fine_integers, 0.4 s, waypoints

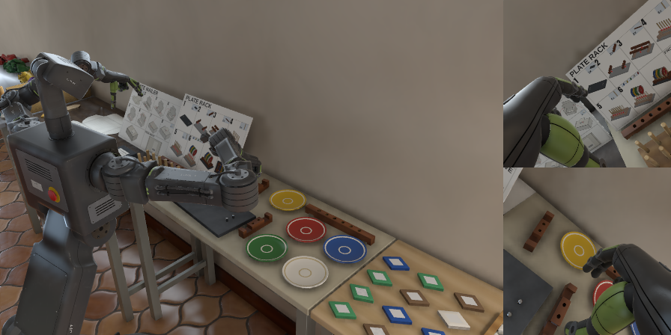R 453 -297 184, -1 0 -100, 99 -12 -1, 71, tips 15 4 124, 23 90 126, 6 90 125, -10 40 66, -22 39 60. L 479 289 346, 17 -5 -98, -95 25 -18, 96, tips 15 12 123, 23 -106 124, 6 -106 125, -10 -40 66, -21 -39 60. Base. Camera -599 -1135 998, 69 53 -49, 59 -80 -3
45264,-29691,18379,-23458,-20778,24,7135,1508,351,12448,2338,8966,12550,601,9005,12533,-992,3984,6627,-2157,3915,5995,47947,28937,34639,-18504,23944,-2218,9600,1513,1230,12299,2322,-10555,12428,616,-10616,12530,-977,-4024,6632,-2091,-3938,5983,0,0,0

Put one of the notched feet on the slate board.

45676,-32653,7754,-24035,-20120,-126,7189,1525,367,12446,2316,9011,12549,601,9021,12534,-929,3993,6636,-2139,3922,5995,47878,28951,34677,-18512,23941,-2221,9600,1506,1199,12308,2258,-10565,12424,620,-10617,12530,-989,-4015,6705,-2128,-3898,5969,0,3,0
